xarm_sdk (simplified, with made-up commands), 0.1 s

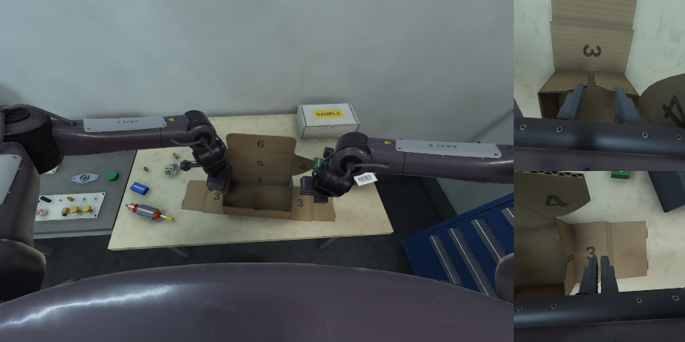R 419 -182 891, 30 -2 -95, -8 -100 0, 4. L 461 112 865, 8 -6 -99, 99 -8 9, 43. Base. Head 0 58. Camera 121 0 1502, 53 0 -85, 0 -100 0
right.set_servo_cartesian([419.5, -182.1, 890.8, -179.9, -17.3, -4.7])
right.set_gripper_position(31)
left.set_servo_cartesian([461.0, 111.8, 865.3, 175.1, 3.1, 85.0])
left.set_gripper_position(330)
base.move(0.0, 0.0, 0.0)
head.move(0.0, 58.1)

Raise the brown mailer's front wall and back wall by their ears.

right.set_servo_cartesian([412.7, -235.0, 881.4, -179.8, -10.7, -4.2])
right.set_gripper_position(0)
left.set_servo_cartesian([461.1, 111.9, 857.2, 175.5, 2.9, 85.1])
left.set_gripper_position(333)
base.move(0.1, -0.1, 0.0)
head.move(-0.1, 58.0)
